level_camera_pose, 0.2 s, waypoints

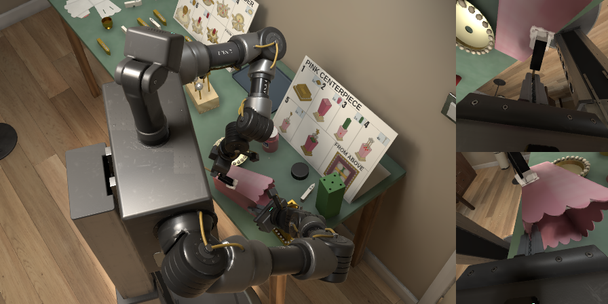R -10 1519 825, -63 56 54, 65 0 76, 2. L -126 1427 911, -39 92 4, -26 -7 -96, 3. Base. Camera 1565, -5 82 57, 100 6 0
R498880456437556554565500576002 L468857478461592504474493404003 B500500500

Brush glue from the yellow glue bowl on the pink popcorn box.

R497880456437557554565501576000 L475855472462592503474493404000
